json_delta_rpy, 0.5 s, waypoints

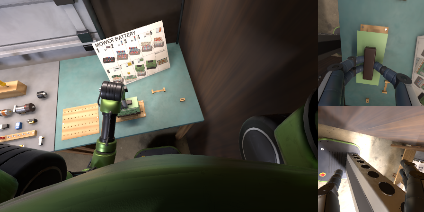R -16 -211 822, -52 -6 -85, -80 -31 51, 126, tips 0 -75 145, 12 74 147, -12 74 147. L 417 144 1002, -7 -1 -100, 99 10 -7, 18, tips 0 13 143, 12 -22 146, -12 -22 146. Base. Head -7 68. Camera 85 -7 1722, 37 -4 -93, -12 -99 0

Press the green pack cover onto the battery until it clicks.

{"right": {"position": {"x": 0.5, "y": 0.0, "z": 0.5}, "thumb": {"thumb_x": 0.0, "thumb_y": -0.1, "thumb_z": 0.0}}, "left": {"position": {"x": -0.6, "y": -0.8, "z": -0.5}, "rotation": {"roll": -0.1, "pitch": 0.5, "yaw": 0.0}, "grip": 0.19, "thumb": {"thumb_x": 0.0, "thumb_y": 4.0, "thumb_z": 0.2}, "index": {"index_x": 0.0, "index_y": -3.8, "index_z": 0.2}, "middle": {"middle_x": 0.0, "middle_y": -4.3, "middle_z": 0.1}}, "base": {"forward": 0.0, "left": -0.1, "turn_left": 0.0}, "head": {"pan": -0.1, "tilt": -0.1}}
